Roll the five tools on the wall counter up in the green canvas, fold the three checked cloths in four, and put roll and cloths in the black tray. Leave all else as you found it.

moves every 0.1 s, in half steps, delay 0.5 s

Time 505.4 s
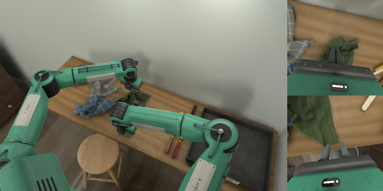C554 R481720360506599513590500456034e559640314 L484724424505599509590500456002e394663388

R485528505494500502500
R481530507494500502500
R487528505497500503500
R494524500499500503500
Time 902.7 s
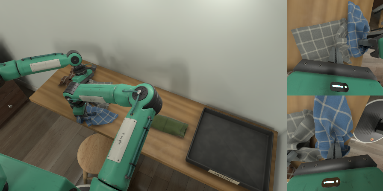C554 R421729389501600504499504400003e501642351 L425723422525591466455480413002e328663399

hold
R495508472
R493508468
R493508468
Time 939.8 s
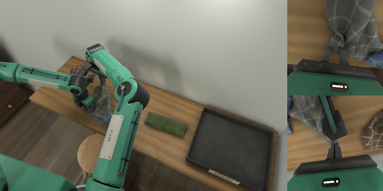C554 R441713433500600500414500552003e489639355 L422732400500600500585500447021e332653399

L494502500501500502495
L494502500
hold
L496502499
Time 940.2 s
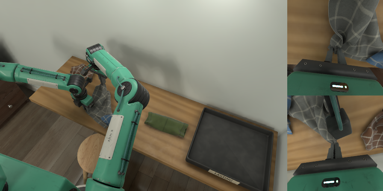C554 R441713433500600500414500552003e489639355 L421732401501600500585499447008e331653399

hold
hold
hold
hold
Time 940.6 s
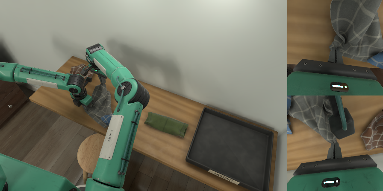C554 R441713433500600500414500552003e489639355 L420732401500600500585500447002e330653398

R499496498 L496494495
R501492497 L493482492
R501486497 L491466486
R502480495 L490454484
R504476494 L491448482
R506472494 L493442481e487472494
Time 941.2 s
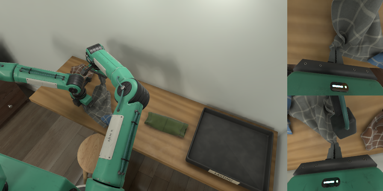C554 R441713433500600500414500552003e489639355 L420732401500600500585500447002e330653398

R509470495500504500500 L495440480500502500500e491466493
R512466492500508500500 L496436478500506500500
R523458486500510500500 L503428473500510500500
R533450480502510499500 L510424469500512500500
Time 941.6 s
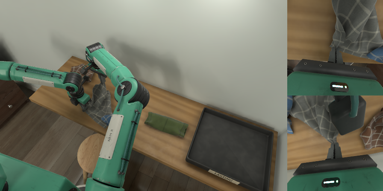C554 R441711433500600500414500552003e489638354 L418726399500600500585500447002e328650398

R543446477500512500500 L520420466500512500500
R548444475500514500500 L524420466501510502500e525458493
R550444472500512500500 L525422470499510503500e530458494
R553442469500512500500 L529424473498512501500e530462494
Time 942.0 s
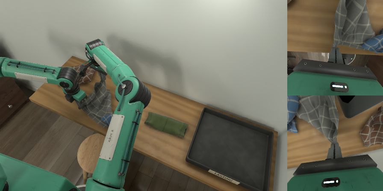C554 R443705433500600500416500554003e491634353 L417714396500600500584500446002e325643396

R553442469500516500500 L530430477500514500500
R554446466500518500500 L533436478500518500500
R560446460500518500500 L538438480500518500500
R564446454498518501500 L539444478500518500500
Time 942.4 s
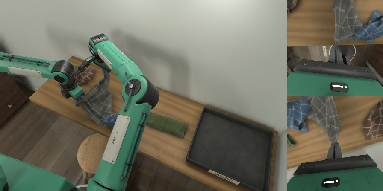C554 R451694429500600500421500561003e498627348 L420698389500600500579500439002e327635395

R567444449498518501500 L543446477502518499500
R568444446500518500500 L543446477502520499500
R568444446500520500500 L543446477500520500500e547476490
R566442445500520500500 L539446478500520500500e547474488
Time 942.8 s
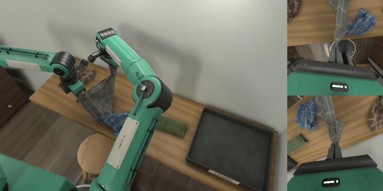C554 R462683422500600501428500569003e507620340 L426683385500600500572500431002e334628393

R559440450500518500500 L536444481500518500500e542476487
R551438452500518500500 L530442483500518500500
R539438461498518501500 L523440486500518500500
R531434468497518499500e502476470 L515438488500518500500
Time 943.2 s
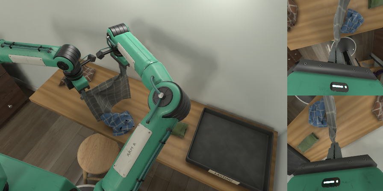C554 R476672413500600500437500578003e519613329 L435671381500600500562500422002e343623392

R523430475499514498500e494474477 L511434494502514499500
R515428478500510500500e491476482 L507430495502510499500
R514424480500508500500 L505426496500508500500
R515422482500508500500 L505422496500508500500e513458472
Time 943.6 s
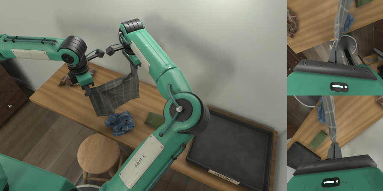C554 R489659402500600501449499586003e527608316 L443660377500600500551500414002e352617389

R512418485500508500500 L504420499500508500500e510446463
R507418485500508500500 L504418499502508499500e509440454
R504424486499508498500 L502424499500508500500e510448456
R501432491499506498500 L500432500500506500500e513464466
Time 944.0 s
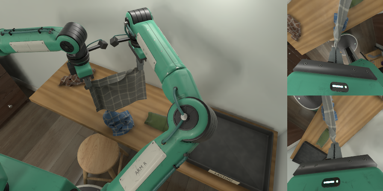C554 R495645397500600500458500591003e528603310 L447646375500600500542500409002e357612385

R501448496500504500500 L498448501500504500500e514482480
R497464497500504500500 L498462501502504499500
R497480497 L498480501
hold
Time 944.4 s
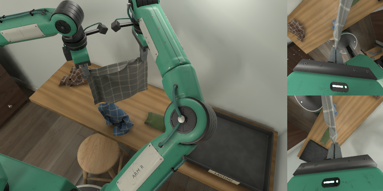C554 R498629394499600501464499593003e525598307 L448630375500600500537500407002e359601378

hold
hold
hold
hold
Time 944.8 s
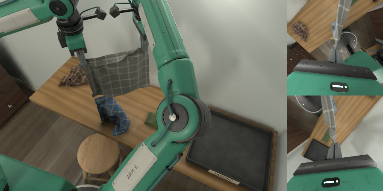C554 R498618393500600500467500594003e520594307 L449618376500600500533500406002e361595372

R494498500 L495498498
L493498498
hold
R495498498
